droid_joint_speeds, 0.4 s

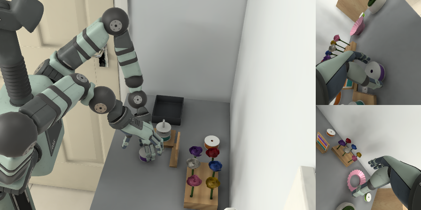R joints 161 27 65 124 66 -19 5, 411 -103 305, 0 0 -100, 100 0 0, 81, tips 13 -10 103, 18 89 104, 3 90 105, -11 90 102. L joints 135 15 -1 128 -25 5 -74, 403 133 33, 0 1 -100, -47 88 1, 68, tips 12 1 105, 20 -80 106, 5 -80 105, -8 -34 55. Torso joints 692. Base. Camera 483 -871 1112, -3 76 -65, 100 4 1

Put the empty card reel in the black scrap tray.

[0.00, -0.01, 0.00, -0.01, 0.00, 0.00, 0.00, 0.00, 0.000, 0.000, 0.000, 0.000, 0.000, 0.000, 0.000, 0.000, 0.000, 0.000, 0.000, 0.000, 0.69, -0.01, -0.07, 0.06, 0.07, -0.53, 0.30, 0.08, 0.000, 0.005, 0.000, 0.000, -0.003, 0.000, 0.000, -0.003, 0.000, 0.000, 0.000, 0.000, 0.000, 0.000, 0.000, 0.000]
